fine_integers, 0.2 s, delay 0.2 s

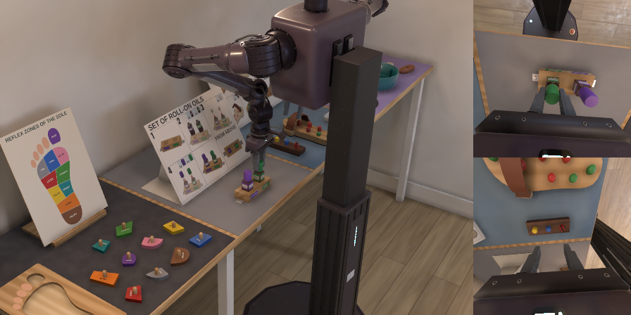R 284 -236 152, -3 26 -97, -99 -10 0, 46. L 202 66 90, 1 0 -100, -13 99 0, 26. Base. Camera -953 1505 1196, 57 -65 -50, -75 -66 0
28421,-23582,15198,-21951,19770,2884,4632,20178,6583,9034,-2033,31260,-48,2613,0,0,0

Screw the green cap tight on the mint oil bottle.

28412,-23591,15197,-21956,19772,2870,4632,20089,6659,8883,11560,29221,-21,2147,-4,0,-1
